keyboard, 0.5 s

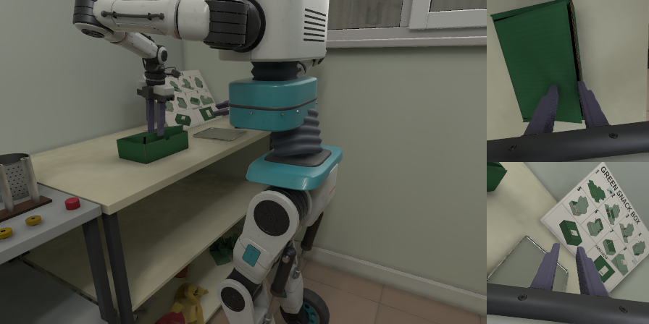R -115 244 1389, -81 28 51, 25 -63 73, 30. L -313 263 1098, -12 99 8, 84 14 -52, 35. Base. Camera 1143, 0 33 94, 100 1 0

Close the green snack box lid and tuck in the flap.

R> d70 r5 w56 i15 q4 l15 L> d2 f15 s1 k3 l6 x1
